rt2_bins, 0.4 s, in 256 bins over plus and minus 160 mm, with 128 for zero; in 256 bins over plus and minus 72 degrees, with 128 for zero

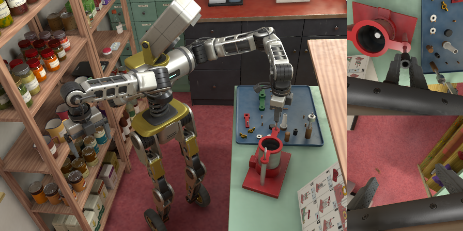R 282 -436 1271, 0 0 -100, 0 100 0, 110. L 507 227 1127, 0 1 -100, -44 90 1, 17. Base. Camera 1108 -613 2031, -65 39 -65, 60 79 -11

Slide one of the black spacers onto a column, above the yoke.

0 128 128 128 128 128 128 0 128 128 96 128 128 128 229 128 128 128
